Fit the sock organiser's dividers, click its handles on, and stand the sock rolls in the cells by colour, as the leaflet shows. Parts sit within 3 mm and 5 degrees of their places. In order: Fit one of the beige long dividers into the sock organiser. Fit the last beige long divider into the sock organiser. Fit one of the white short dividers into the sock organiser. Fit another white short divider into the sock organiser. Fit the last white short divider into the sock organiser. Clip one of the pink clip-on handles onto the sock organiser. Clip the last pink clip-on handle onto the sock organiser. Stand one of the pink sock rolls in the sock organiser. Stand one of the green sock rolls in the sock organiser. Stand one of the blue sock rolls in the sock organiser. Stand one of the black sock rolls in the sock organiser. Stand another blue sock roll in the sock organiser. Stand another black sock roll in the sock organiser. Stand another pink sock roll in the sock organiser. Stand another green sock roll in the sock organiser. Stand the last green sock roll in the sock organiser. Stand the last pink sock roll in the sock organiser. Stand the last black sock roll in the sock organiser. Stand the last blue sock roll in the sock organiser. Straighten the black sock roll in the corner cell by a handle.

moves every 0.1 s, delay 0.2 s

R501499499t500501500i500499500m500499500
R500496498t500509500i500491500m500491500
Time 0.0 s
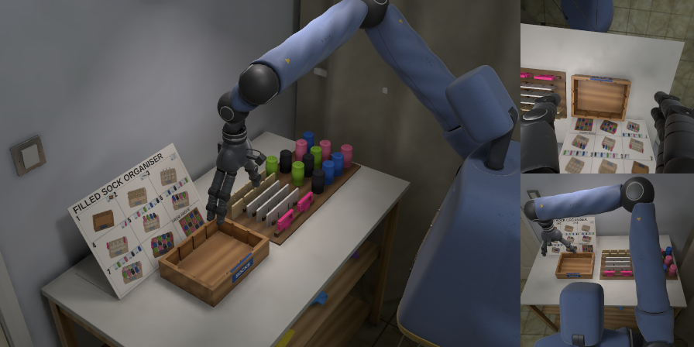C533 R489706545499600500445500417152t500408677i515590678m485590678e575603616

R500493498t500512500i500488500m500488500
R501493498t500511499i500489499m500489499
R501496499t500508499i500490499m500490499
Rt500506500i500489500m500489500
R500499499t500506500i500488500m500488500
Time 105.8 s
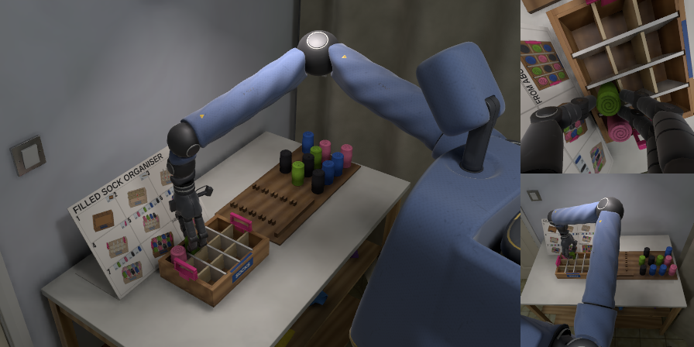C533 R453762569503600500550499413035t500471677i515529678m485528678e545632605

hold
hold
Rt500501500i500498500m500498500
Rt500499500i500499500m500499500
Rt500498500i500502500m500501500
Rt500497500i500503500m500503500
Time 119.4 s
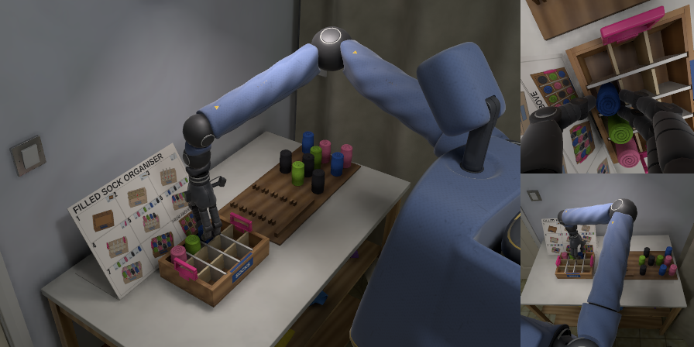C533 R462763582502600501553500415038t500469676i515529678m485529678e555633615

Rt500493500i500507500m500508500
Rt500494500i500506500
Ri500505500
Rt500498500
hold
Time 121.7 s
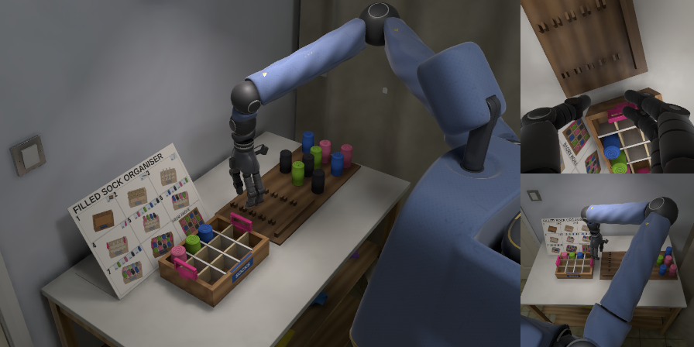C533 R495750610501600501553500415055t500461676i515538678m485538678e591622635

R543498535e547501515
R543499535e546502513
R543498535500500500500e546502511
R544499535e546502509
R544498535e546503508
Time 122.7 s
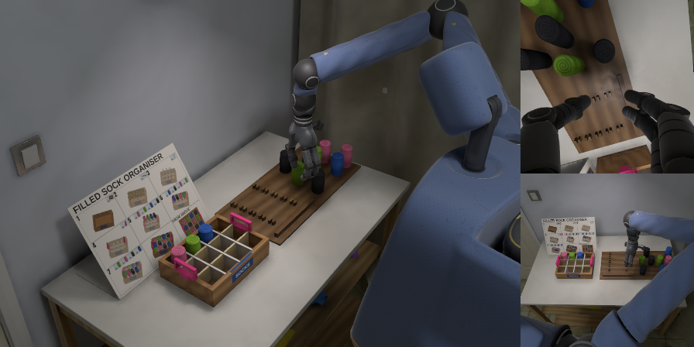C533 R541751648500600500552500415055t500461676i515538678m485538678e642622647

R522509517e522524506
R512509508e511518505
R503505502
R500501499
hold
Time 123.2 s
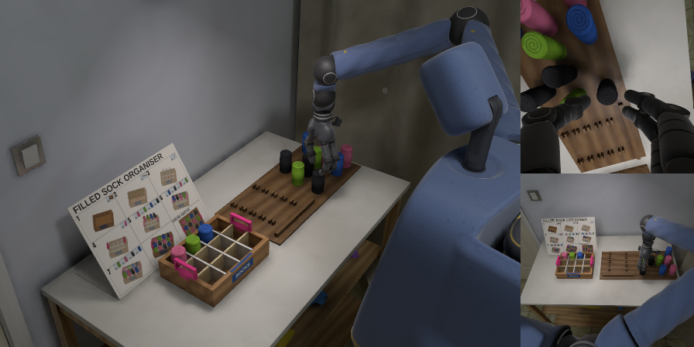C533 R556755660500600500552500415055t500461676i515538678m485538678e657630649

hold
hold
hold
hold
hold
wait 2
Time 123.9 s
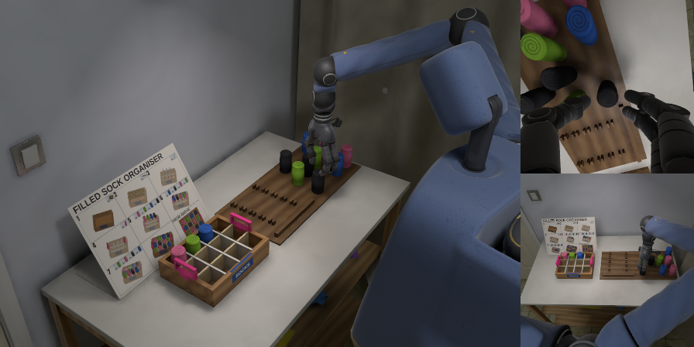C533 R556755661500600500552500415055t500461676i515538678m485538678e657630649

R500497498
hold
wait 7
R499505499
R498511500
R499515500
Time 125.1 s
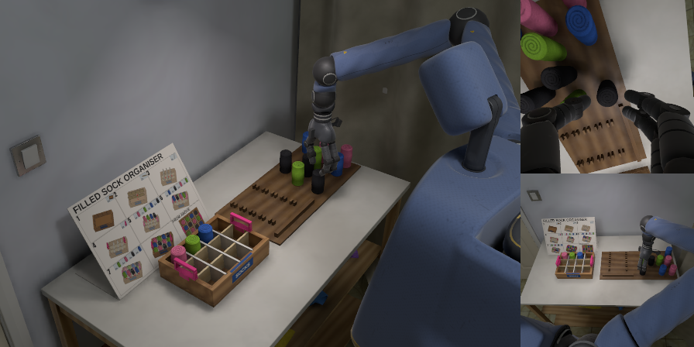C533 R556755660500600500552500415055t500461676i515538678m485538678e657630649

R499515500t500504500i500496500m500496500
R500511499t500505500m500495500
R500506498i500496500
R500501498t500505500i500496500m500495500
R500500498t500505500i500496500m500495500
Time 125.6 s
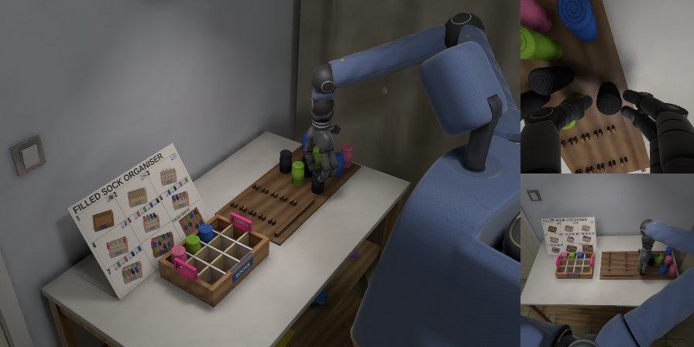C533 R556763661500600500552500415048t500464676i515535678m485534678e655634650

R500499499t500505500i500496500m500495500
Rt500501500i500496500m500495500
Ri500501500m500499500
Rt500503499i500499500m500498499
R500497499t500507498i500497499m500496499
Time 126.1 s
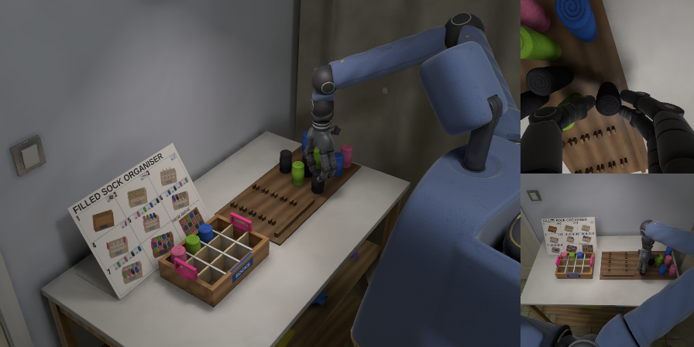C533 R556763661500600500552500415039t500468677i515530678m485529678e655635651

R499489498t500507498i500496499
R498477497e502489497
R493463493t500504499e499482495
R486455487500501500500e493479494
R475456480e483480495
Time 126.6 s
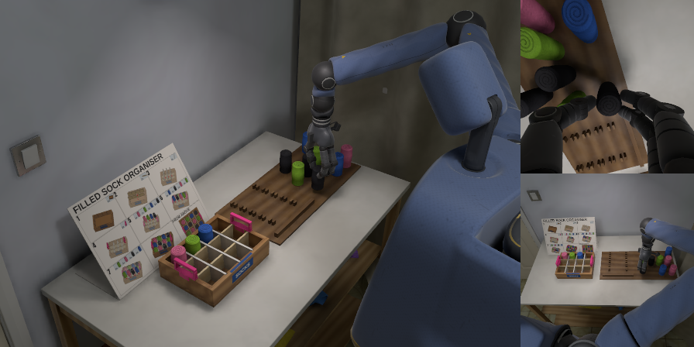C533 R555758661500600500552500415037t500470676i515530678m485530678e656632650

R467462474t500503500i500498500m500497499e472481495
R461472469e464484495
R457478466e460488495
R456484465t500504499m500496499e457492495
R456488464e456495495
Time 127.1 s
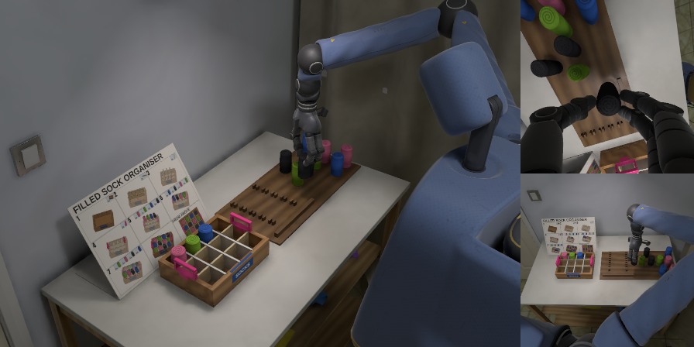C533 R540739649500600500551500414037t500470677i515530678m485529678e646621647

R456493464500501500500i500497499e454497494
R455496464e454500493
R454498464e453501491
R454498463e453501489
R455498463e453501487
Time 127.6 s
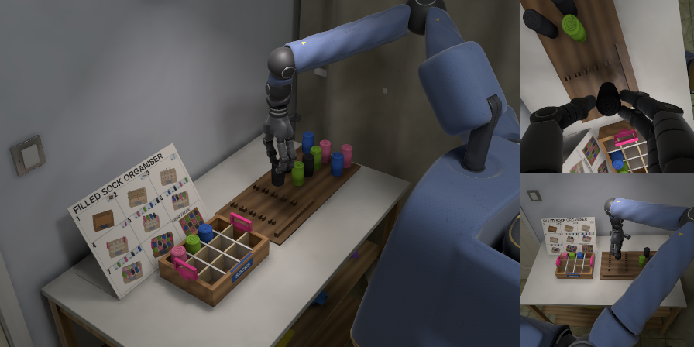C533 R516735630501600500550500414036t500471676i515529677m485529678e622617643

R456499464e454503486
R455499464e454504485
R455499464e453505483
R455499463e454505481
R456499464500501501500e455506479
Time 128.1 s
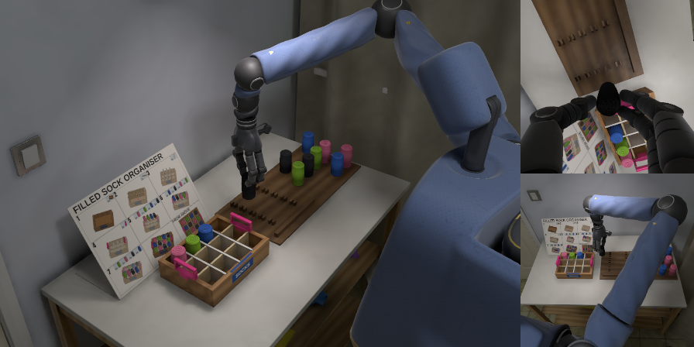C533 R492735612501600500551500414036t500471676i515529677m485529678e596617635

R461500468
R469502474
R480503483
R490503491
R496501496
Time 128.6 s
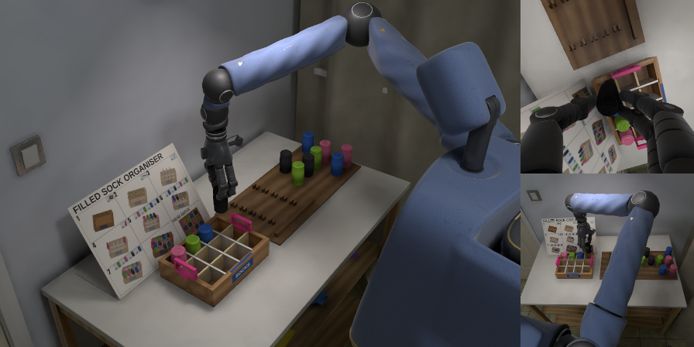C533 R472736596500600500550500413036t500471676i515529677m485529678e573619624

R499500498
hold
hold
hold
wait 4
R501499499
